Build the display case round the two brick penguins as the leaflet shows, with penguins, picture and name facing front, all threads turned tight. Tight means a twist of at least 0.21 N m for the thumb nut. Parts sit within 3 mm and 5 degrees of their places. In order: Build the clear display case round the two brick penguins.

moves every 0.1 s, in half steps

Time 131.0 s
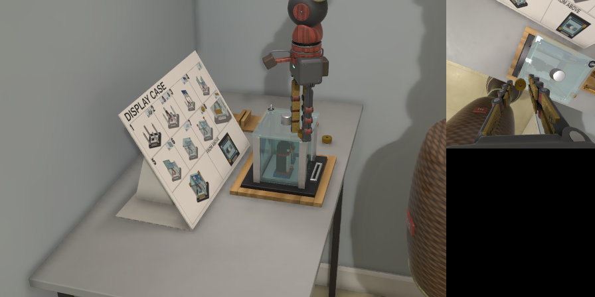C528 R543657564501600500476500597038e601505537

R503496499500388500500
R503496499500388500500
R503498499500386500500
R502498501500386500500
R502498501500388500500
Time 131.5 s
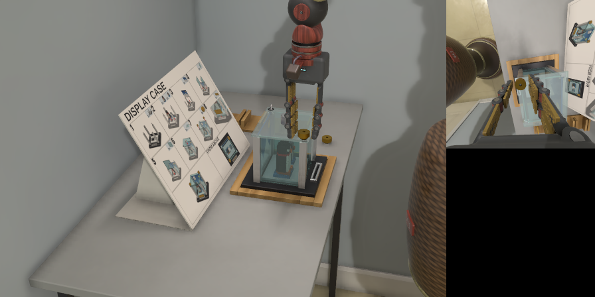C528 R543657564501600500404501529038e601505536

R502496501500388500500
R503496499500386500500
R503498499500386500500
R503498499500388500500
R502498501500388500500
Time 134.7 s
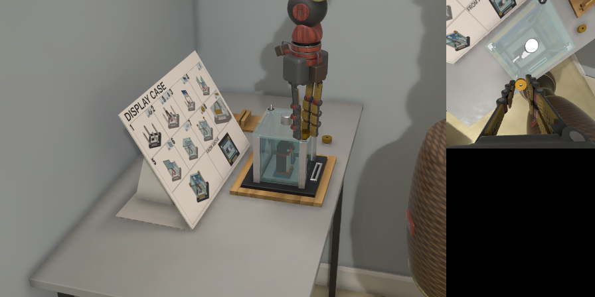C528 R543657564501600500585499553025e601505537

R502496501502612501500
R502496501502612501500
R503496499500614500500
R503496499500614500500
R503496499500614500500
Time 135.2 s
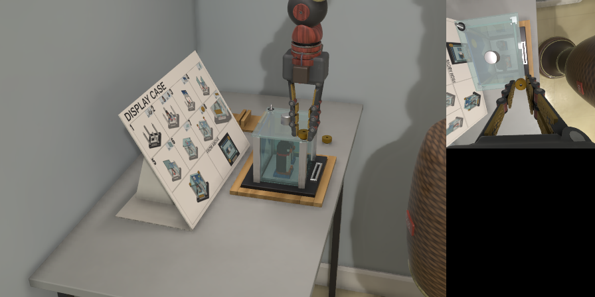C528 R543657564501600500589499454025e601505537

R503496499500614500500
R503496499500612500500
R503496499500612500500
R503496499500614500500
R501496498502614501500
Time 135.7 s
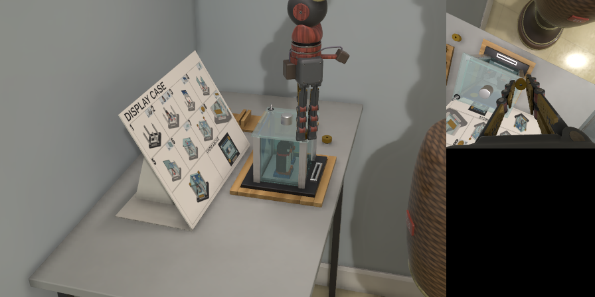C528 R543657564501600500507500400025e601505537

R501496498502614501500
R501496498500612500500
R501496498499612502500
R501496498501614503500
R501496498502614501500
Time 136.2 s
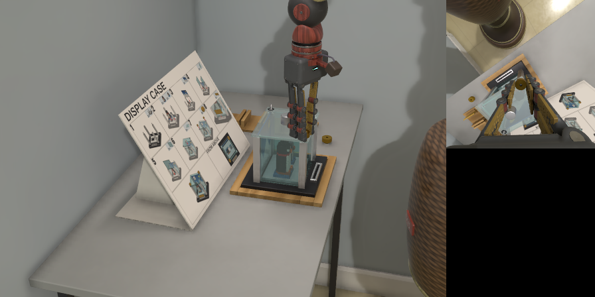C528 R543657564501600500418501443025e601505537

R500496500500614500500
R500496500499612502500
R500496500500612500500
R500496500502614501500
R500496500502614501500
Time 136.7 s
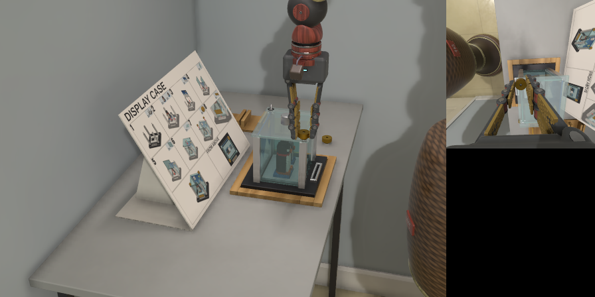C528 R543657564501600500408501540025e600505537

R500498500501614503500
R500498500501614503500
R500498500502612501500
R502496501500612500500
R502496501500606500513
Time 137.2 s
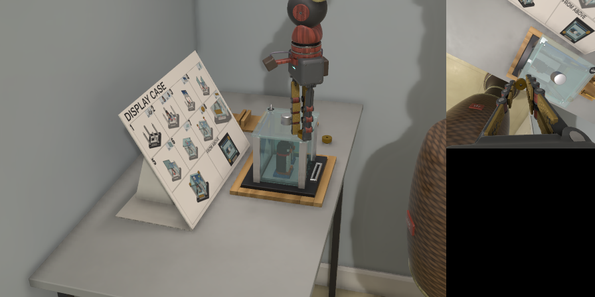C528 R543657563501600500487500599025e600505537

R502496501502568501500
R502496501502526501500
hold
hold
hold
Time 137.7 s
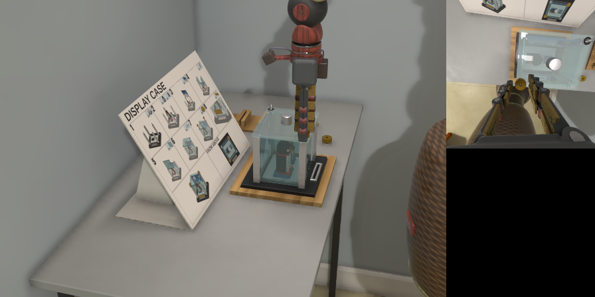C528 R543657564501600500517500598038e601505537

hold
hold
hold
R502498501500454500500
R502498501500410500500
R502498501500388500500
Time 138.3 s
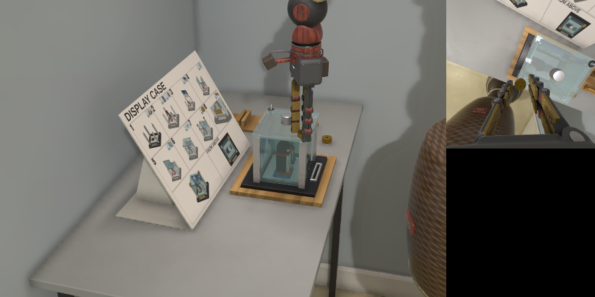C528 R543657564501600500476500597038e601505537

R503496499498386499500
R503496499498386499500
R503498499500388500500
R503498499499388502500
R503496499500388500500
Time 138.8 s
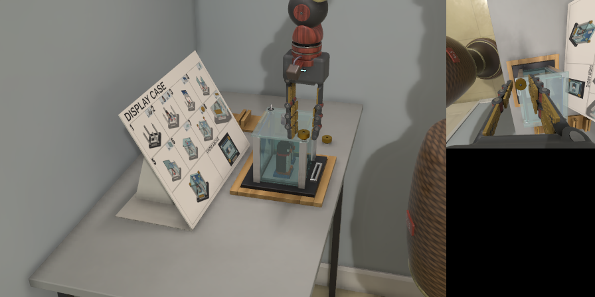C528 R543657564500600500404500529038e601505537

R502496501500386500500
R500498500500386500500
R502498501500388500500
R502498501500388500500
R503496499500386500500
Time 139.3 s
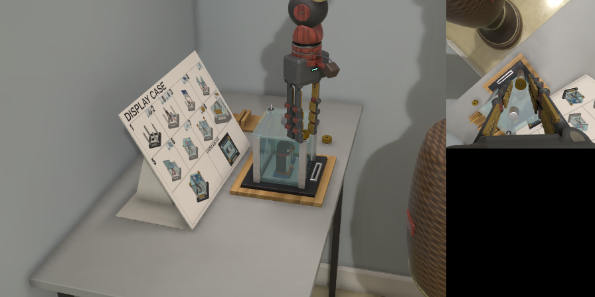C528 R543657564500600500425500433038e601505537

R503496499500386500500
R503496499500388500500
R502498501500388500500
R500498500500386500500
R500498500500386500500
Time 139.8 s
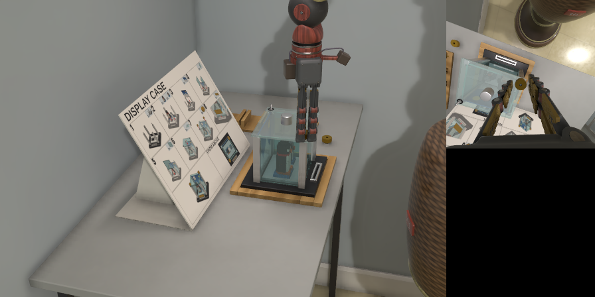C528 R543657564500600500519500402038e601505537

R503496499500388500500
R503496499500388500500
R503498499500386500500
R502498501500386500500
R502498501500388500500
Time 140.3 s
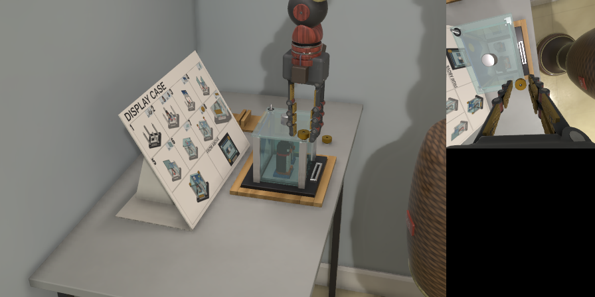C528 R543657564501600500594499466038e600505537

R502496501500388500500
R503496499500386500500
R503496499500386500500
R503498499500388500500
R503498499500396500461
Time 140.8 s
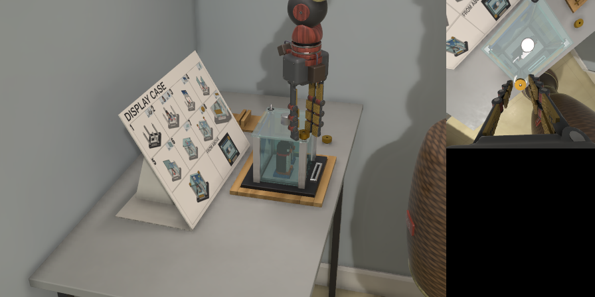C528 R543657564501600500579499562038e600505537

R503498499500432500500
hold
R502496501499496502500
hold
hold
